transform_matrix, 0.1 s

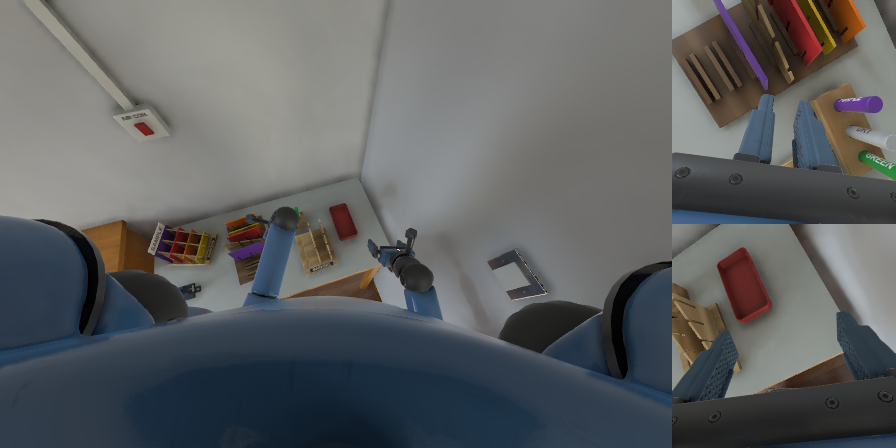R 376 -144 203, 66 19 -73, 10 -98 -16, 94. L 406 279 148, 12 48 -87, 97 -23 0, 22. Base. Camera 92 4 924, 44 3 -90, 7 -100 0
right matrix: 0.744 0.105 0.660 0.376 -0.031 -0.981 0.191 -0.144 0.667 -0.163 -0.727 0.203; gripper: 0.094
left matrix: 0.200 0.973 0.117 0.406 0.846 -0.231 0.481 0.279 0.494 0.003 -0.869 0.148; gripper: 0.022
base: 0.000 0.000 0.000

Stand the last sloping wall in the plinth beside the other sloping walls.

right matrix: 0.744 0.105 0.659 0.376 -0.031 -0.981 0.191 -0.143 0.667 -0.163 -0.727 0.203
left matrix: -0.064 0.997 -0.033 0.403 0.867 0.072 0.493 0.330 0.494 0.002 -0.869 0.146
